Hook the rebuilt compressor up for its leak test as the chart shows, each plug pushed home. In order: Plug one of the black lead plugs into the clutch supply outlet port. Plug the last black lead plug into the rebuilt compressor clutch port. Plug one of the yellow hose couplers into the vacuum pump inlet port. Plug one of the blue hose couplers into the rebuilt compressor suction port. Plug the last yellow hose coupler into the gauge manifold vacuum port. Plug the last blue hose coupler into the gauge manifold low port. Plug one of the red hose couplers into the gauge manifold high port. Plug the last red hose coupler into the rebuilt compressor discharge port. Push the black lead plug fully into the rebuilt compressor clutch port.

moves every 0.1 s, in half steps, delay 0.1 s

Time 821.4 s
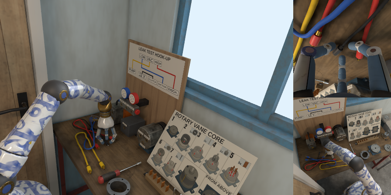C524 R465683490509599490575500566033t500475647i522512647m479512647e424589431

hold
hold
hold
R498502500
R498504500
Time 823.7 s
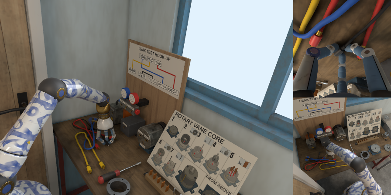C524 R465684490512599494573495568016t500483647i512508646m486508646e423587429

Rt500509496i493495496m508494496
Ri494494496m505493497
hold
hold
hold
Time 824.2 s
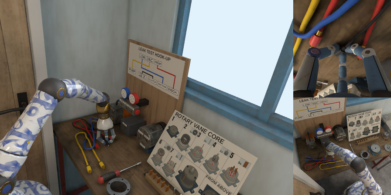C524 R465684490512599494573495568013t500484647i512508646m489509646e423587429

Ri493495496m507494496
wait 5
Rt500510495i491493494m509492494
Rt500511495i490493494m510492494
R500494500
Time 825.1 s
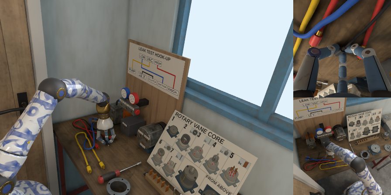C524 R465684490512599494573495568013t500484647i511508645m489509645e423587429

R500488500500498500500
R502482504500494500500
R504480506500490498500
R507482510498480498500
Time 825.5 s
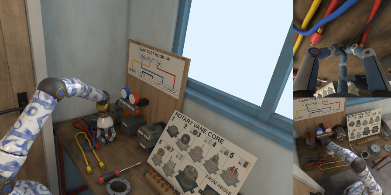C524 R465681490513599494571495570011t500484647i511508645m491509645e423586428

R509484514498468496500
R511488515496458494500
R511488515496454494500i490492494
R511492513498454494500t500513494i488491493m510491493
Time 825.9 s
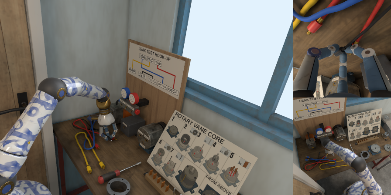C524 R467678493517598495551495586011t500484647i511508645m491508645e423586428

R511494513500454492500t500514493i487491492m512490492
R511496513500454492500t500515493i486490491m513489492
R511496513500454492500
R511496513500454492500
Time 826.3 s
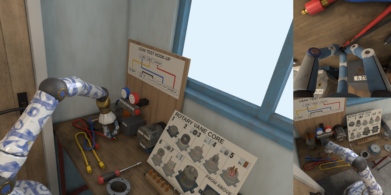C524 R470677496523597501518495598011t500484647i510508645m492508645e424586427

R509496512500454494500
R509498512502452494500
R511498513502452492500
R511498513502454492500t500514493i488491492m511490492
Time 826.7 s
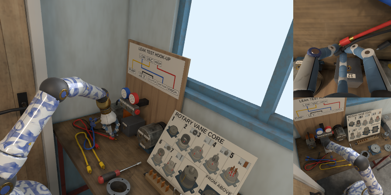C524 R472676499526596510483495598011t500484647i510508645m492508645e426585425

R511500513504454494500t500511495i491493495m508492495
R513500513504454494500t500512494i490492494m508492494
R515502515504454494500
R515502515506458496500t500511495i491492494m508492495
